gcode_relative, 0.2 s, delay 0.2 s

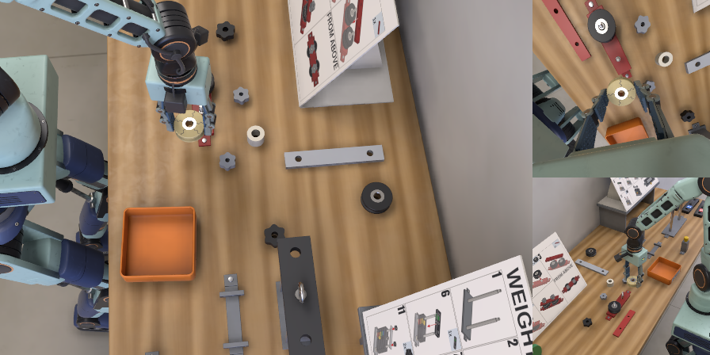R 353 11 95, 1 0 -100, 98 -21 1, 57. Base. Camera 426 -569 1183, 5 39 -92, 100 -10 1

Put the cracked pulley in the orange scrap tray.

G91 G1 X-16.8 Y-44.8 Z0.1 A-0.2 B-0.1 C-8.6 S47.2
